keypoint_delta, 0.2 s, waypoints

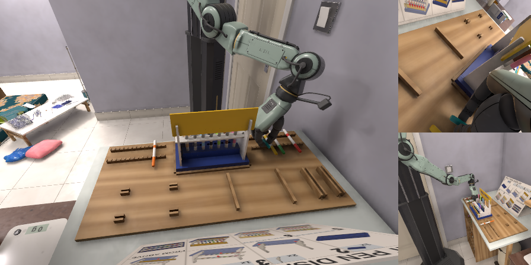R 227 427 489, 20 97 14, -94 24 -24, 0, tips 20 44 149, 22 69 150, 8 53 78, -13 50 69. Base. Camera 489, -1 62 79, 100 1 0

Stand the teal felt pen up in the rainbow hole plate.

R506493502478501522479500517t501507498i501495498m500499500r500500500 B500500500
